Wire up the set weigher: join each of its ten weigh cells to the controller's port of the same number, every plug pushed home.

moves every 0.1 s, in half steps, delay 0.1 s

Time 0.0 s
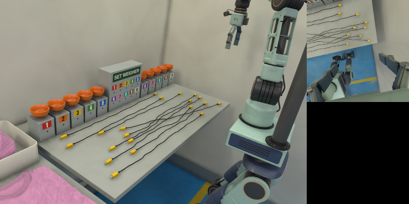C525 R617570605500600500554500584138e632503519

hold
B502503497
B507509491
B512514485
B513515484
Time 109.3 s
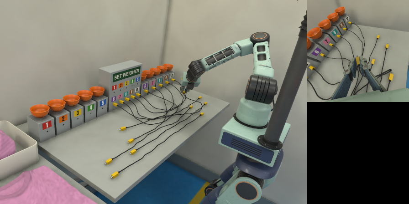C525 R560642604495571570600499508013e641556575

R414498464498460500500e477504506
R413498467500460500500e475504506
R413498467500462502500e475506506
R409498466499462502500e473508507
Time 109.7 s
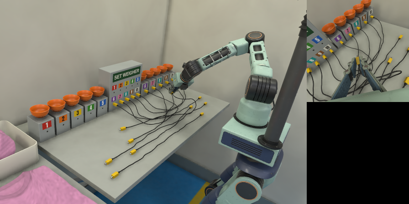C525 R541641597475571566593499536013e634556577

R407498466498462500500e465508507
R402498465500462500500
R398498464500462502500
R396498467499464502500
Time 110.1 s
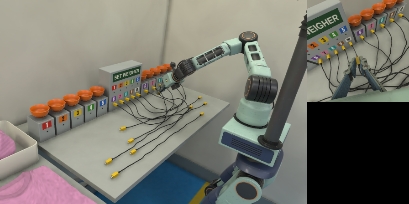C525 R521641589458572556579499561013e626558579

R395498469498466500500
R394498474500472500500e435516502
R398498479500478502500
R410498486500488502500
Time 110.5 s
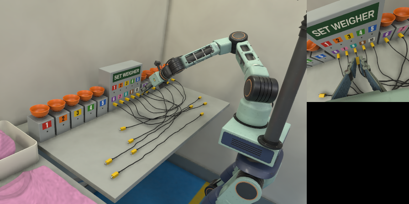C525 R497640582446572543562499578013e613560579

R424500495
R443502504
R461502510
R481500507
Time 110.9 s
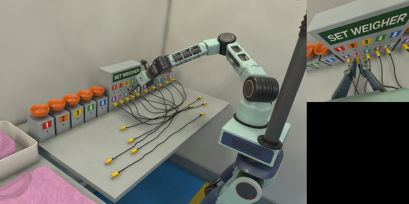C525 R479640581443572541558500582013e598563578

R495498503
hold
hold
hold
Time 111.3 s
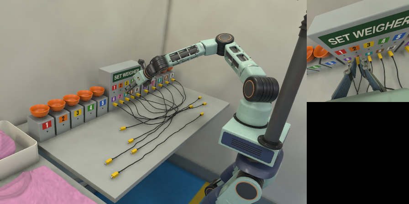C525 R478640582443571541558500582013e598563577

R491502504
R482502509500502502500
R478502512
R479500514e485514500
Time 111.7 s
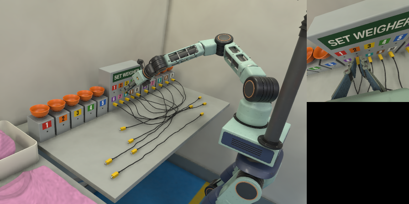C525 R476640583443571541558500581013e596564577

R476500519
R471500522502500501500
R471500522
hold
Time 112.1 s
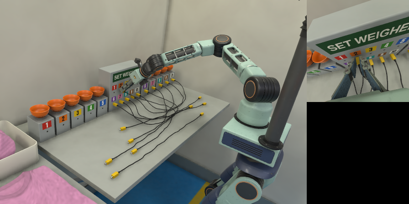C525 R473640585444572541559500581013e593565576

R488500509
R497500503
R498500500501500504500
hold
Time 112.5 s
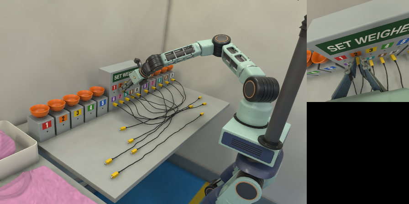C525 R473640585444572541559500581013e593565577

hold
R496500501500500502515
hold
hold
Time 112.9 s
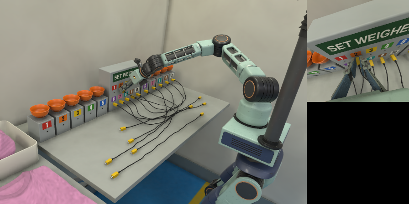C525 R472640585443571541559500581022e594565577

hold
hold
hold
R510490491
R522480480
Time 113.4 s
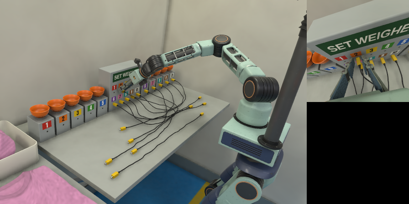C525 R472640585443571541559500581028e594565577

R529472461500492500500
R530474447500484500500e536480503
R526484440500474500500
R519494435500466500500
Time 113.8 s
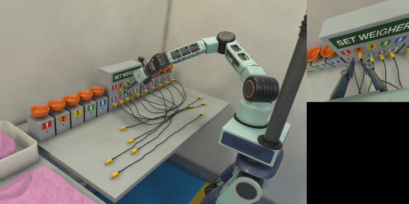C525 R478635577440571538554500584028e599561577

R513502437500462500500
R507506440500462500500
R505510447498464499500
R504514450498462499500
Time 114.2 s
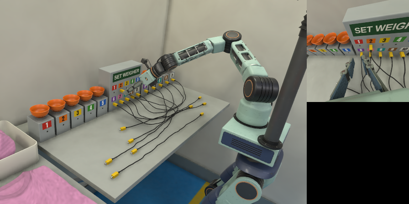C525 R481635564432570522530500595028e606559578

R504516451500462500500
R502518452500462500500e504502501
R500520452500464500500e498498499
R500522452498464500500e491492496
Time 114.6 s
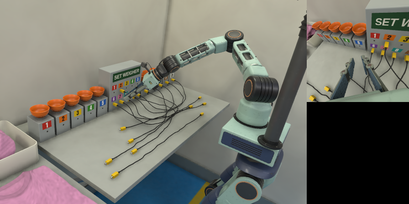C525 R482639553430571502502500600028e609558578

R500524452498464500500e486492495
R500528452500462500500e484508500
R500534452500462500500e486542512
R499540449500464500500e489578521
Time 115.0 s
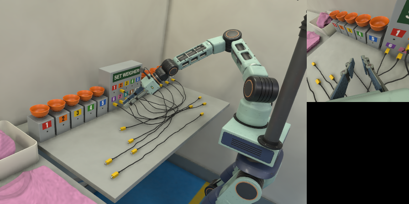C525 R482644543432571482475500597028e606558578

R500550452500468500500
R501556456500472502500
R503550472
R503540487500496500500
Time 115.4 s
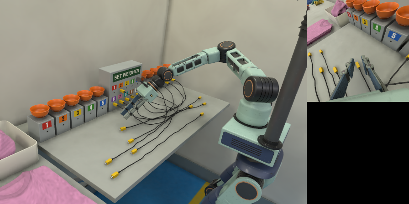C525 R482654532438571466452500588028e604575581

R502522493
hold
hold
hold
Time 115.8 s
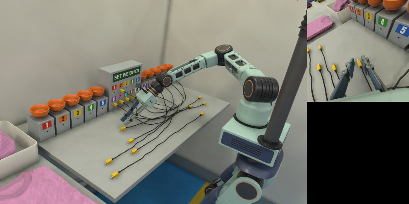C525 R482660531438570465451500587028e602578582

hold
R500518500500502500500
R502532500500504500500e487504497
R502532500e494506500
